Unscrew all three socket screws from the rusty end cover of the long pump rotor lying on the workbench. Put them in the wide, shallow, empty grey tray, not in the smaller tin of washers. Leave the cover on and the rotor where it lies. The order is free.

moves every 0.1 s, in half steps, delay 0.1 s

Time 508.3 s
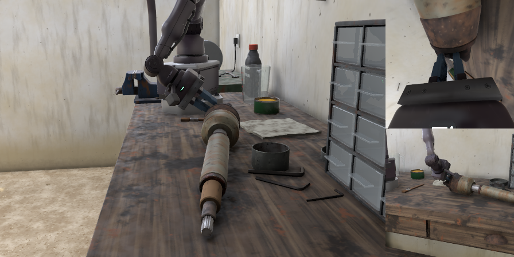C515 R512554502579561499440579511015e506467539

R500504500507494572500
R500504502508496582500e611484548
R498504502507496578500e607504546
R498504500506500548500e565510528
R498504500503502516500
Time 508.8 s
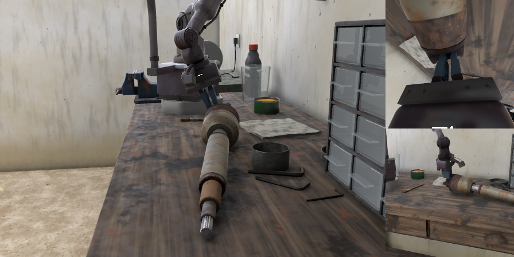C515 R512554502528596506404528508009e530462550

hold
hold
R502502500499502490510
R502500500498504478508
R502500500498506456500
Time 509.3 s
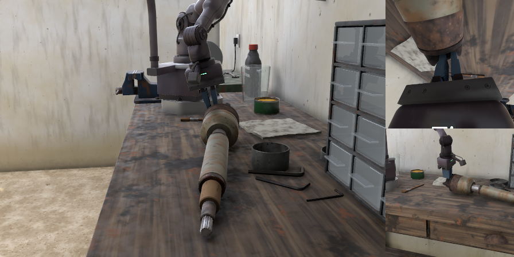C515 R511554502524597506403524509009e531462550

R500498500496506438500
R500498500495506430500e410518456
R500500500494506432500e416532460
R500500500495504448500e435532470
R502500500497504466500
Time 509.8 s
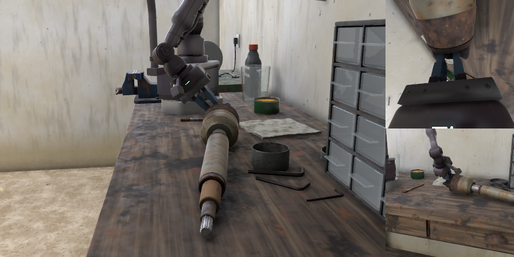C515 R512554502575567500434574512017e507466539

R502500500499502484500
hold
R500500500500500500500
hold
R500502500500500502483
R498502500501498514500
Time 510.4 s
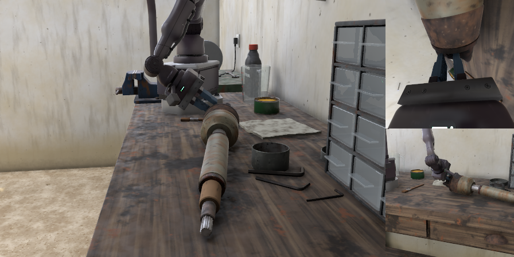C515 R512554502581558498443581511017e505468538

R498502500503498528500
R498500500505496550500
R498500500507494572500
R498502502507494580500e609482548
R498502500507496574500e605504546
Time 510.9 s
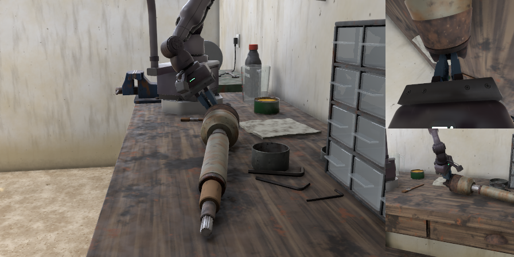C515 R512554502548588504412547510009e518462544

R500500500504498546500
hold
R498500500
hold
R500498500500502498510
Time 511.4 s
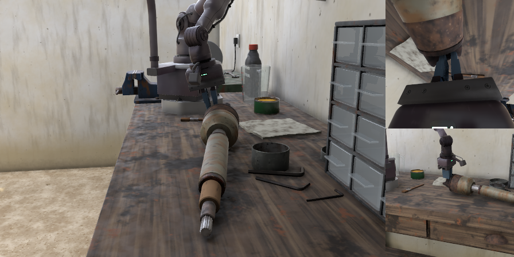C515 R511554502521597507403521509009e532463551

R502498500499502490508
R502498500498502478500
R500498502498504456500
R500498502496506438500
R500498498493506430500
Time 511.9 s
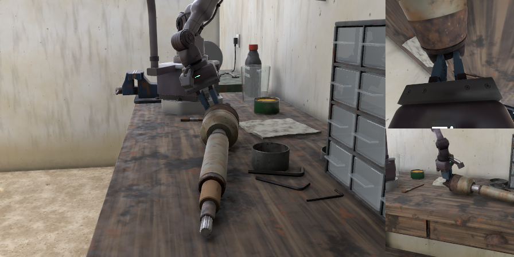C515 R512554502545589505411544511017e525461548

R500500498492506432500e414532460
R502500500493504448500
R502500500497502466500
R500500500499502484500
hold
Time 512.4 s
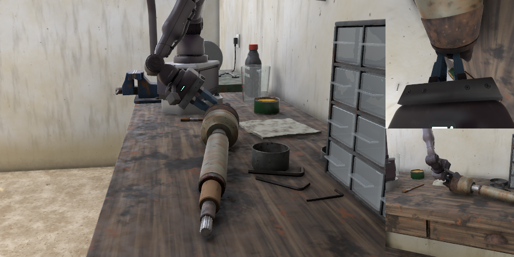C515 R512554502581558498442581511017e505467539

hold
hold
R500502500503498512483
R500502500503496530500
R500502500505496552500
R498502500507494570500
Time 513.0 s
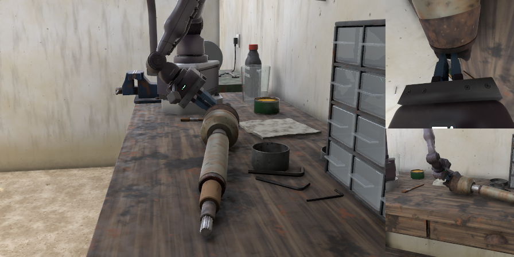C515 R512554502575566500434574511010e508465540

R500502500507492580500e609484546
R498502500507494576500e607504546
R498500500504500546500
R498500500501502516500
hold
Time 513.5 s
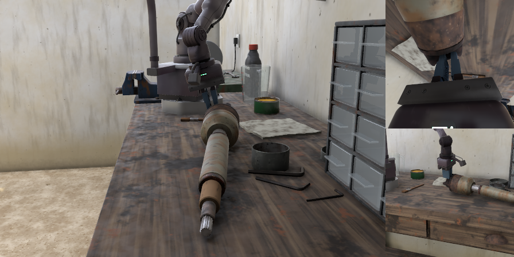C515 R512554502522597507403521509009e532462551

hold
R502498500499502490510
R502498500498504476508
R502500500498504456500
R498498500496506438500
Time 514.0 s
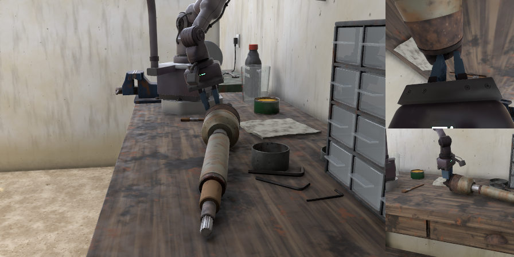C515 R512554502533594505406533510017e525461548

R500498500493506430500
R500498498494506432500e416532462
R502500498495504446500e441536471
R502502500497504466500e468530481
R502500500499502484500e489516491
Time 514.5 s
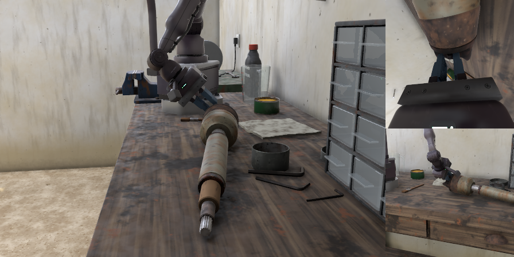C515 R512554502579561499439579512017e506468538

hold
hold
R498502500501500514483
R498502500503498530500
R500498500505494550500
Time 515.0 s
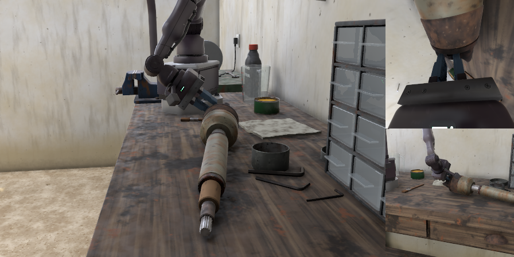C515 R512554502579561499439579512010e507468539

R498500500507494570500
R498500502507494580500e609482550
R496500502507496576500e605502548
R498498500504500546500
R498498500
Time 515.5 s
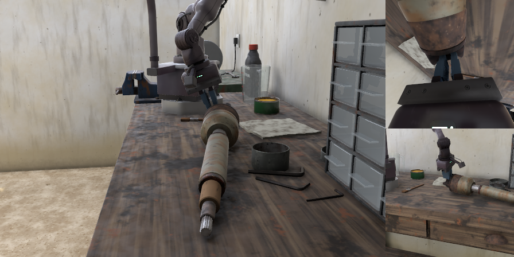C515 R512554502528596506404527509009e530463550

R498498500500500502500
hold
hold
R500496500499502490510
R500496500498504476508
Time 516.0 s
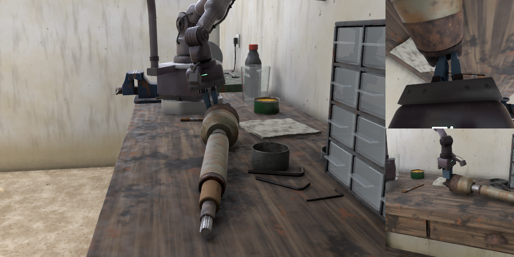C515 R512554502522597507403521509014e532463550

R500498502498504456500
R500498502496504438500
R500498500493506430500e410516456
R502500498492506432500e416532460
R502502498493504448500e435532470
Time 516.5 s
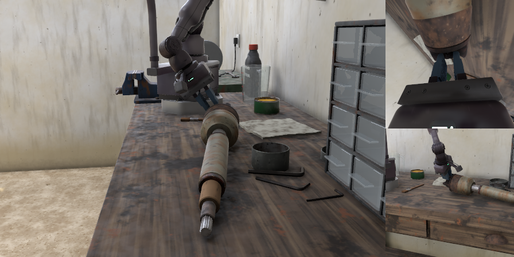C515 R512554502567574501426566512017e511465541

R502500500497504466500e458524482
R502500500498502482500
hold
hold
hold
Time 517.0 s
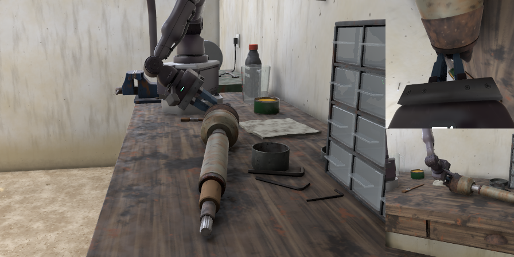C515 R512554502582557498443581511017e505468538

R498500502503498514483
R498502502503498530500
R500502500505496552500
R498502500507494572500
R500502502507492580500e607484548
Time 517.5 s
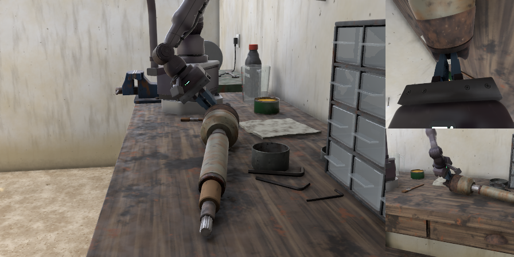C515 R512554502561579502421561511009e513464542

R498502500507494576500e605504546
R500500500504500546500
hold
hold
R500500500
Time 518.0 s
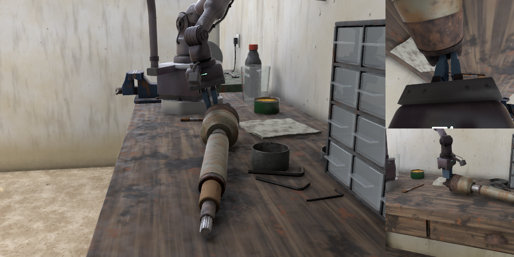C515 R512554502521597506403521509009e533463551

R500500500500502498510
R502500500499502490508
R502498500500502478500
R500498500498504458500
R500498500494506438500
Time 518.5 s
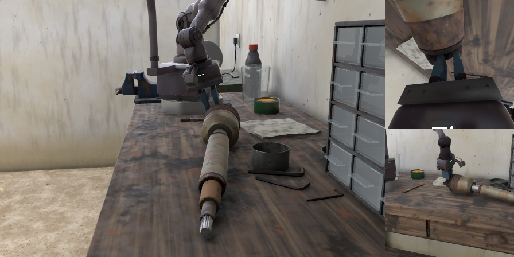C515 R512554502534594506406533510017e529462549

R500498500493506430500e410516458
R500498500494506432500e416532460
R500500500495504448500
R502502500497502466500
R502502500499502484500
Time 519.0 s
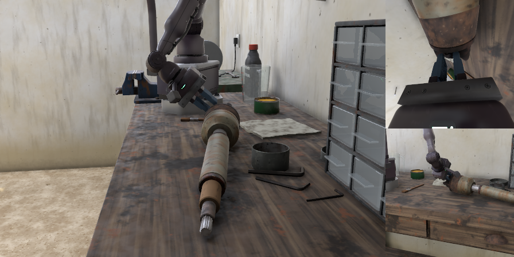C515 R512554502579561499439578512017e508466539

hold
R500500500500500500500
hold
R500500500500500502483
R500500500501498514500
R498500500503498528500
R498502500505496550500
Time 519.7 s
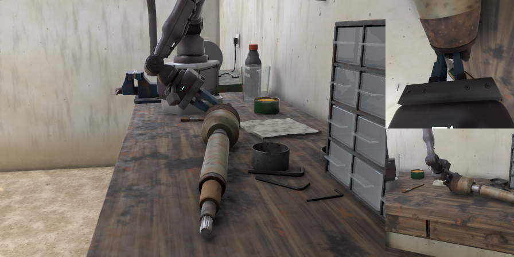C515 R512554502577564499437577511017e508466540

R500502500507494572500
R500502502507492580500e611484548
R500502502507494574500
R498502500504498548500
hold
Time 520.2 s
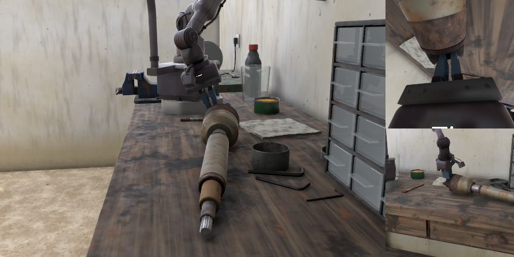C515 R512554502529596506404528510009e530462550

hold
hold
R502500500499500490510
R502498500498502478508
R502500502498504456500
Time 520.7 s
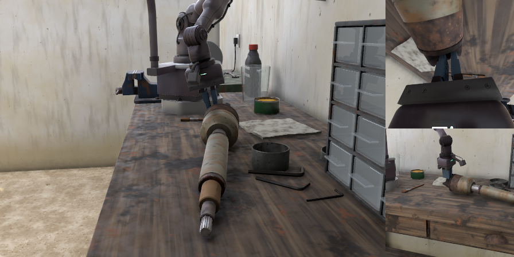C515 R512554502527596506404526509019e529461550

R500498500496506438500
R500498500493506430500e410518458
R500498500494506432500
R500500498495504448500
R502500498497502466500
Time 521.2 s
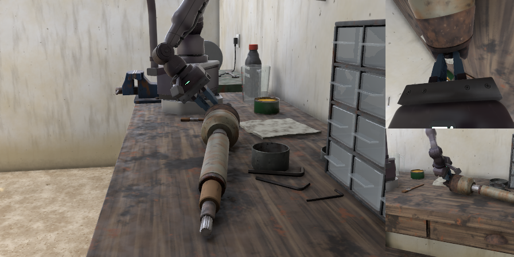C515 R512554502571570500430571512017e510465541

R502502500499502484500
hold
R500500502500500500500
hold
R500500500500500502483
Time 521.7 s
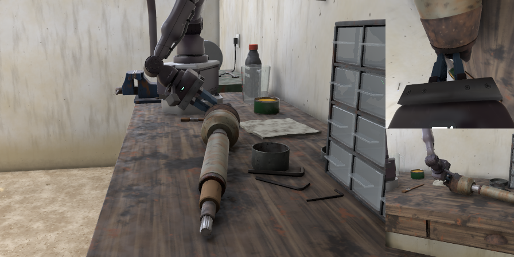C515 R512554502581558498443581511017e505468538

R500500500501500512500
R498502500503498528500
R500502500505494552500
R500504500507494572500
R500504500507494580500e609486546
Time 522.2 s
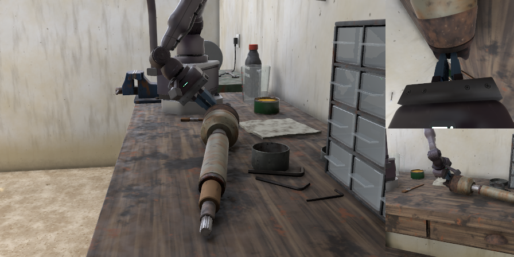C515 R512554502567575501426566511009e512463542

R496504500507496576500e607506544
R498504500504498548500
R500502500
R500502500500502502500
hold
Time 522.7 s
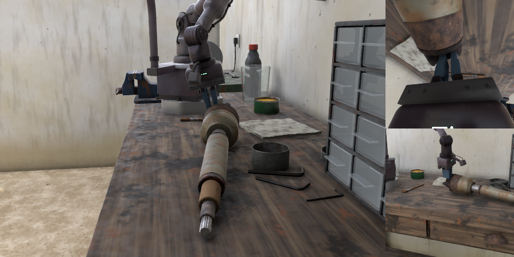C515 R511554502521597507403521509009e532462551

R500502500500502498510
R502502500499502490508
R502500500498502478500
R500498500498504456500
R500498500496506438500
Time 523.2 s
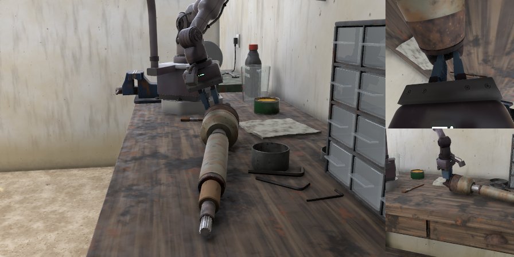C515 R512554502539592505408538511017e525461547

R500498500493506430500
R500498498492506432500e416530462
R500498498493504448500e441534471
R502500500497502466500e468530481
R502502500499502484500e489518491
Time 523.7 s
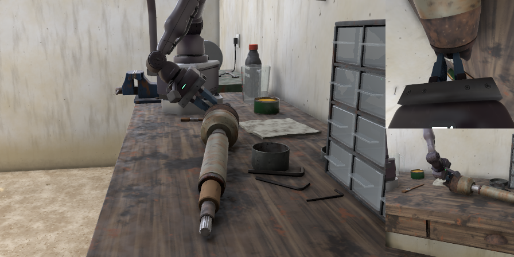C515 R512554502579561499439578511017e507466539

hold
hold
hold
R498500500503498512483
R498500500505498528500
R500502502505496552500
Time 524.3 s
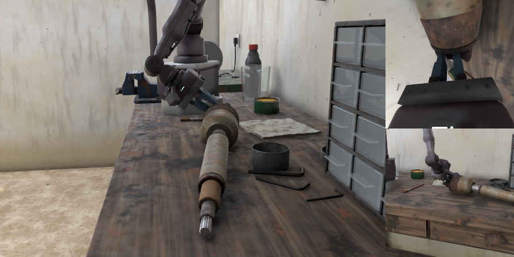C515 R512554502577563499437577512010e509466540

R500502502507494572500
R498502502507492580500e609484548
R496502502507494576500e605504546
R498500500504498548500
hold
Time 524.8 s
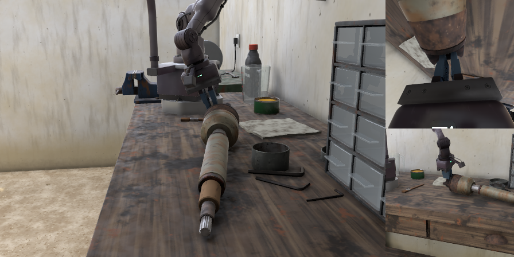C515 R512554502528596506404528509009e530463550

hold
R498500500
hold
hold
R502498500499502492510
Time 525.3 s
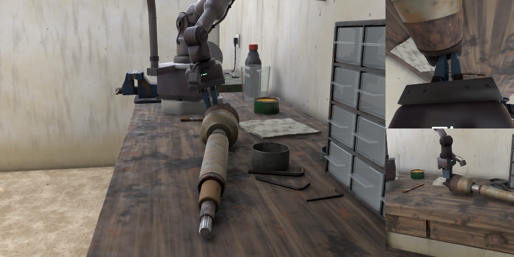C515 R511554502522597507403521509009e533463551

R502498500498504478508
R502498502496504456500
R498498500494506438500
R500500500493506430500e408518456
R500500498494506432500e416532460
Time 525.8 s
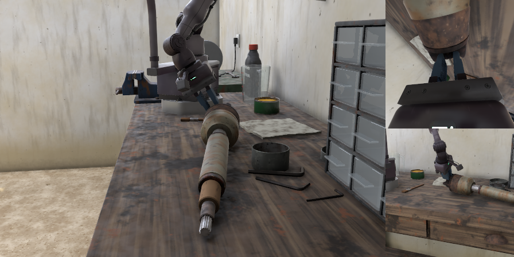C515 R512554502556583503418556512017e520462545

R500500498495504448500
R502500500497502466500
R502500500499502484500
hold
R500500502500500500500
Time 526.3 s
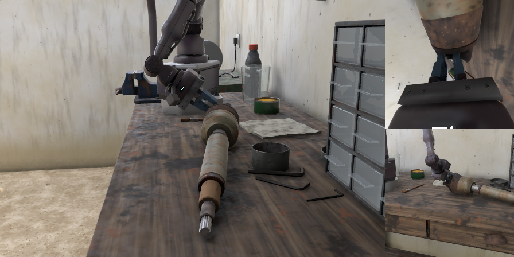C515 R512554502581558498443581511017e505468538

hold
R500500500500500502483
R500500500501498512500
R498500500503498528500
R498502500505496552500
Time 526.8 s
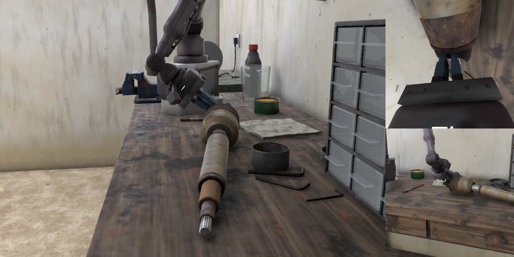C515 R512554502577563499437577511009e507467539

R498502500507494572500
R500502500507494580500e609486548
R498502500507496574500e605506546
R498502500504500546500
hold
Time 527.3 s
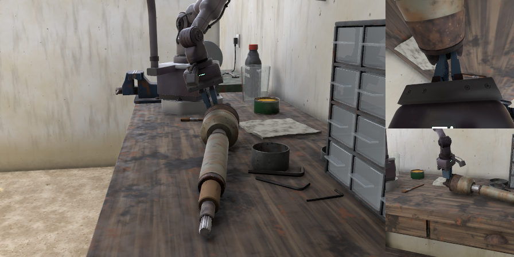C515 R512554502522597507403521509009e533463551

hold
hold
R502498500499502490510
R504498500498502478508
R502498500498504456500
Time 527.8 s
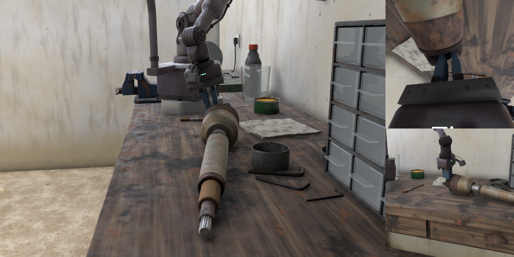C515 R512554502526596506404526510018e532463551

R500498500496506436500
R500498500493506430500
R500500498494506432500
R500500498495506448500e439534470
R502500500497504466500
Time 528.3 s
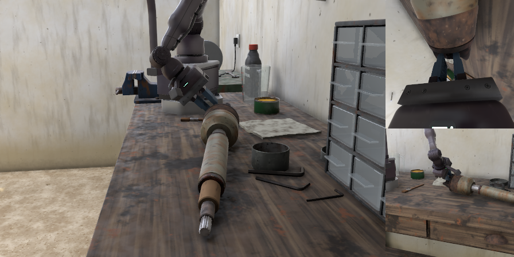C515 R512554502577564499437577512017e508466539

R502500500499500484500
R500502500500500496500
hold
R500500502
hold
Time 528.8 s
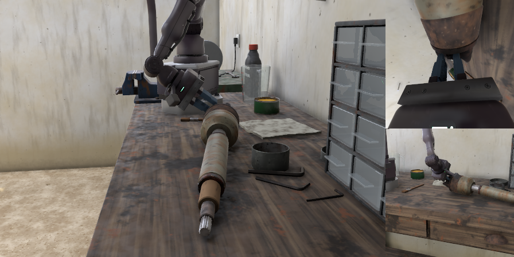C515 R512554502582558498443581512017e505468538

R500500500500500502483
R498500500501498512500
R498500500503498528500
R500500500505496552500
R500502500507494570500
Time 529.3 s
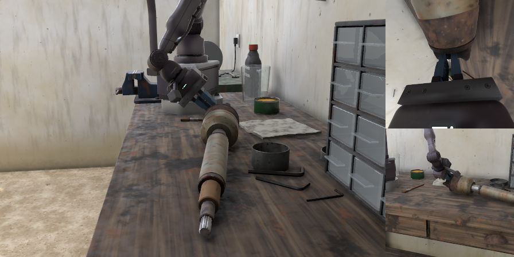C515 R512554502566575501426566512009e513464542

R498502500507494578500e605484546
R496502500507494576500e603504547
R498500500504498548500
hold
hold
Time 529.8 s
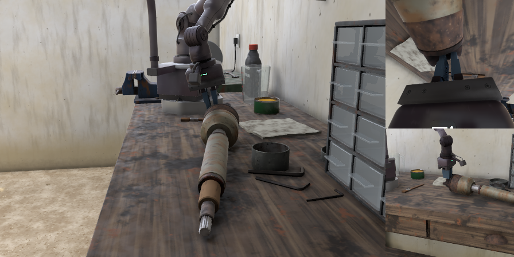C515 R511554502521598507403520509009e533463551

hold
R502498500499502490510
R502498500498502476508
R502498500496504456500
R500498500494506438500
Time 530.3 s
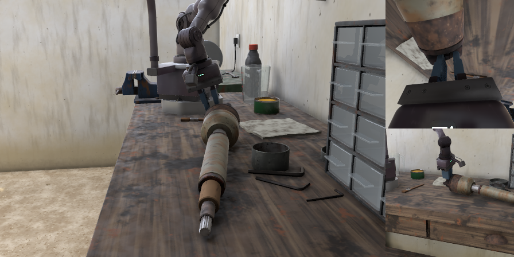C515 R512554502539592505408538511017e525461548

R500498500493506430500e410518458
R500498500494506432500
R502500500495504448500
R502502500497502466500
R502502500499502484500
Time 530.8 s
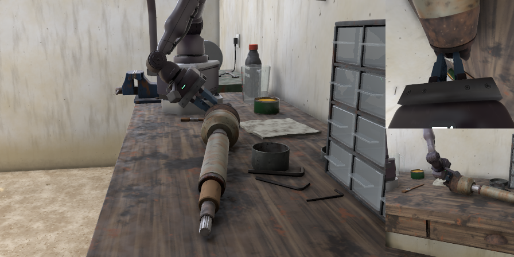C515 R512554502580560499441580511017e505467539

R500500500
R500500500500500500500
hold
R500500500500500502483
R498500500501498512500
R498502500503498528500
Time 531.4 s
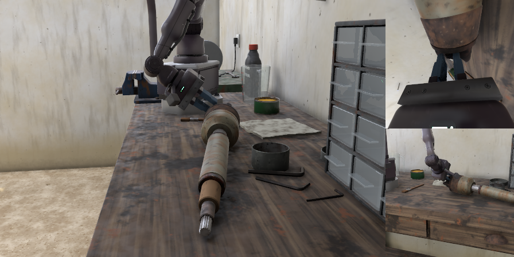C515 R512554502581559498441580511010e506467539

R500502500505496552500
R500504500507494572500e596470541
R500504502507494580500e611486546
R498504502507494576500
R500502500504498548500
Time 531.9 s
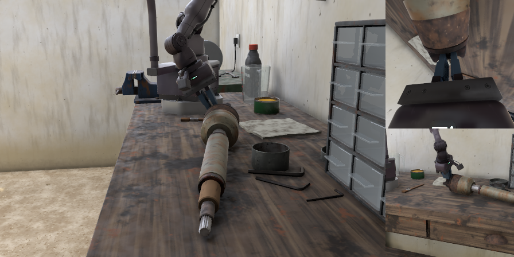C515 R512554502541591504409541510009e524461547

hold
hold
R500502500499502490510
R502500500498502478508
R502500500498504456500
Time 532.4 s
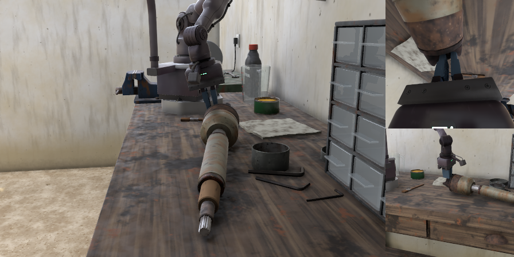C515 R511554502524597506403524509009e531462550

R502498500496506436500
R500500500495508430500e410518458
R500500500494508432500e418532461
R500500500495504448500
R500500500497502466500
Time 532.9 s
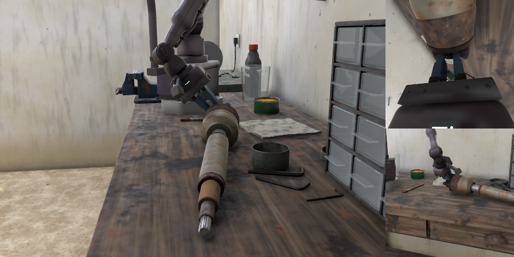C515 R512554502575566499434574512017e507466539

R502500500499502484500
hold
hold
hold
R498502500501498512483
